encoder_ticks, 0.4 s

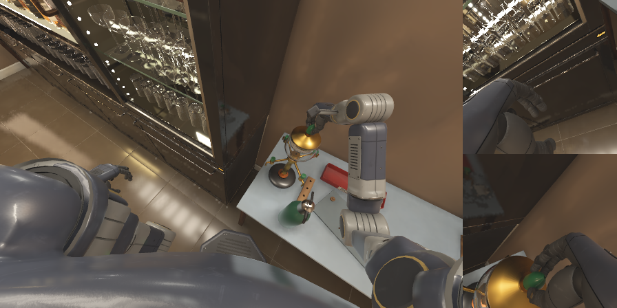R joints 30 37 -36 98 23 -89 4, 547 -190 446, 0 0 -100, 98 20 0, 18, tips 14 27 124, 23 60 125, 6 59 125, -10 43 56, -22 42 51. L joints 89 7 -8 103 40 -107 -79, 232 462 325, 0 0 -100, -98 20 -1, 41, tips 15 -19 124, 24 -75 126, 6 -74 126, -10 -40 66, -21 -39 59. Torso joints 832. Base. Head 12 60. Camera 97 15 937, 49 10 -86, 21 -98 0
2389,2464,1638,3164,2312,1034,2090,18,14,27,124,23,60,125,6,59,125,-10,43,56,-22,42,51,3066,2126,1952,3219,2507,833,1147,41,15,-19,124,24,-75,126,6,-74,126,-10,-40,66,-21,-39,59,832,0,0,2048,2183,2728

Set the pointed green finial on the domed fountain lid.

2265,2469,1624,3156,2009,909,2534,3,15,52,116,22,51,122,5,46,118,-10,43,56,-21,41,51,3065,2127,1951,3220,2508,831,1150,41,15,-19,124,23,-75,126,6,-74,126,-10,-41,66,-21,-39,59,831,0,0,2048,2185,2727
